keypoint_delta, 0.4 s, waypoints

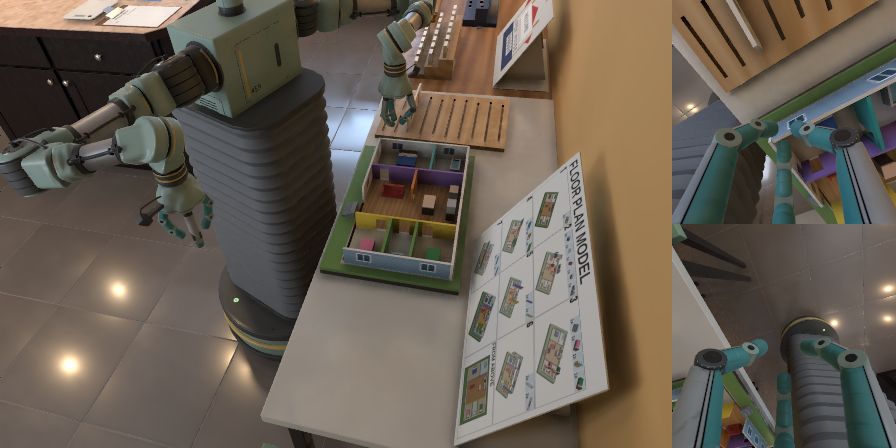R -352 717 723, 0 100 0, -46 0 89, 44, tips 0 -30 147, 26 15 147, -26 15 147. L 114 803 1229, 2 100 -1, 96 -2 -28, 17, tips 0 17 146, 14 -8 145, -14 -8 146. Base. Camera 928, -5 70 71, 100 8 0

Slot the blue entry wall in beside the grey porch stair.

R500500500498500504502500496t500500500i500500500m500500500 L563503661509500497497501502t500503501i503499502m497498501 B500500500
